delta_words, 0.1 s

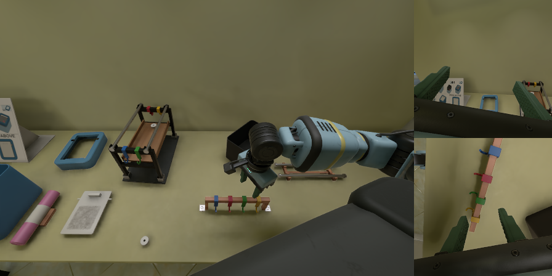R 139 486 275, 0 100 0, -48 0 88, 52. L -488 19 85, -23 7 97, 91 37 19, 110. Base. Head -20 44. Camera 638, 0 70 72, 100 0 0

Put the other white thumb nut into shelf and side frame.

R left 52 down 11 near 18 ccw 8 L right 0 tipaway 0 B500500500
